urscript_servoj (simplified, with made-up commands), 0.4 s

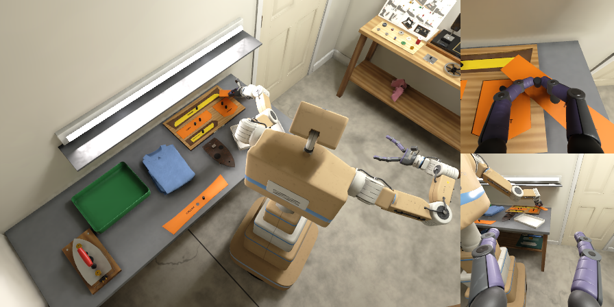R joints 36 72 -29 94 -58 59 132, 368 -283 332, 9 98 -17, 99 -10 -4, 126, tips 0 -74 146, 0 74 147. L joints 50 -3 55 58 46 -15 57, 487 633 83, 25 72 -65, 95 -31 2, 7, tips 0 12 145, 0 -11 146. Torso joints 539. Base. Camera -733 -95 1684, 44 27 -86, 52 -86 0
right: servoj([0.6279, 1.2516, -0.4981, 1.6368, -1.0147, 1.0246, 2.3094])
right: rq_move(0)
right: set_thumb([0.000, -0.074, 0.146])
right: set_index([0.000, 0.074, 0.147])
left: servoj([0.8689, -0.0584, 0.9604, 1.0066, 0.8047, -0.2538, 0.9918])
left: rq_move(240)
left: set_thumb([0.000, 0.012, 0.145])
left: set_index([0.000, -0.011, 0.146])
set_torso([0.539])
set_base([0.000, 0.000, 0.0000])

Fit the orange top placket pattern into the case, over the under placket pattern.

right: servoj([0.6249, 1.2530, -0.4957, 1.6388, -1.0131, 1.0245, 2.3108])
left: servoj([0.8687, -0.0592, 0.9602, 1.0092, 0.8054, -0.2552, 0.9909])
left: rq_move(255)
left: set_thumb([0.000, -0.009, 0.134])
left: set_index([0.000, 0.021, 0.126])
set_base([0.058, -0.060, 0.2337])
